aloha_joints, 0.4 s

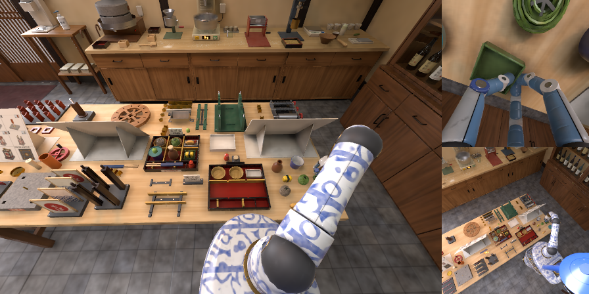R joints 42 64 -3 73 3 43 -42, 469 -391 19, -1 0 -100, 100 -6 -1, 2, tips 0 -10 147, 7 5 146, -6 4 147. Torso joints 585. Base. Camera 17 149 825, 63 -2 -77, -3 -100 0
[0.731, 1.114, -0.049, 1.275, 0.055, 0.756, -0.734, 0.01, 0.000, -0.010, 0.147, 0.007, 0.005, 0.146, -0.006, 0.004, 0.147, 0.585, 0.000, 0.000, 0.000]

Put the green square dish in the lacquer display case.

[0.731, 1.109, -0.049, 1.277, 0.055, 0.757, -0.734, 0.30, 0.000, 0.022, 0.123, -0.029, -0.017, 0.110, 0.029, -0.017, 0.109, 0.586, 0.000, 0.000, 0.000]
